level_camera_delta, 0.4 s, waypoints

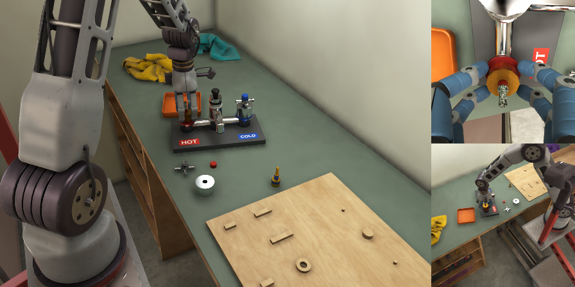R -92 607 886, -1 100 0, 20 0 -98, 35, tips 18 -25 146, 18 26 146, -18 26 147, -18 -26 147. Base. Camera 690, 0 64 77, 100 1 0

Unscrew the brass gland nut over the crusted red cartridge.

R500500500500540500486t500507500i500492500m500490500r500508500 B500500500
